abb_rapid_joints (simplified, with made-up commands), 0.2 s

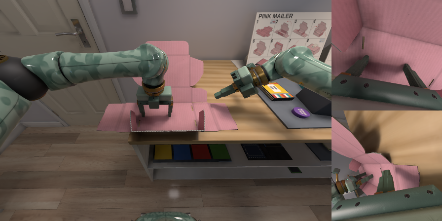R joints 92 62 -71 99 139 -77 54, 565 -216 907, 13 70 -70, 1 -71 -70, 0. L joints 110 19 -91 99 128 -109 115, 504 36 865, 1 0 -100, 0 -100 0, 95. Torso joints 178. Base. Head 0 49. Camera 219 -1 1207, 66 0 -75, 0 -100 0
T_ROB_R: MoveAbsJ [92.1,62.0,-71.2,99.0,138.8,-76.7,53.9], v10, fine, tool0;
T_ROB_R: g_MoveTo 0.0;
T_ROB_L: MoveAbsJ [109.9,19.0,-90.9,99.2,127.9,-108.9,115.2], v10, fine, tool0;
T_ROB_L: g_MoveTo 94.9;
Set_torso [178.5];
Set_base [0.0,0.0,0.0];
Set_head [-0.1,48.7];

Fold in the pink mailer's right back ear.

T_ROB_R: MoveAbsJ [91.4,55.2,-69.8,86.2,141.5,-78.6,48.6], v300, fine, tool0;
T_ROB_R: g_MoveTo 0.3;
T_ROB_L: MoveAbsJ [108.9,19.0,-91.1,99.2,127.0,-108.5,114.9], v20, fine, tool0;
T_ROB_L: g_MoveTo 95.4;
Set_base [0.0,0.1,0.0];
